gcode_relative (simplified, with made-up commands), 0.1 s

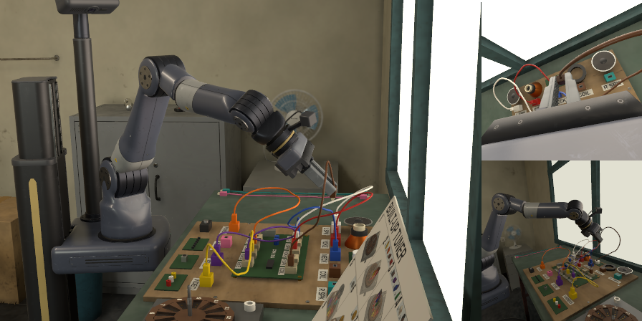R 556 -464 983, 70 -8 -71, -25 -96 -14, 15. Base. Camera 334 -1703 1317, 3 98 -22, 100 -4 -2

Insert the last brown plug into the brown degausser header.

G91 G1 X-0.2 Y-3.0 Z-21.1 A-2.4 B-0.5 C0.9 S0.1
